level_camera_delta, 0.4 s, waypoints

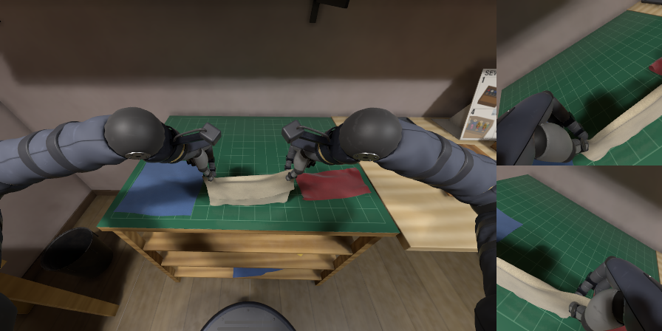R 104 335 301, -23 97 -5, -6 3 100, 0, tips 16 41 123, 17 56 124, 7 45 62, -10 43 56, -22 42 51. L -94 337 306, 20 98 -4, -12 -2 -99, 0, tips 12 -39 125, 17 -50 125, 6 -45 63, -10 -43 56, -22 -41 51. Base. Head 0 45. Camera 1305, 0 71 71, 100 0 0

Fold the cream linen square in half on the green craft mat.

R500500500t500505499i501495499m500500500r499500500l500500500 L500500500t505474490i504520491m500500500r499500500l501501501 B500500500 E501500
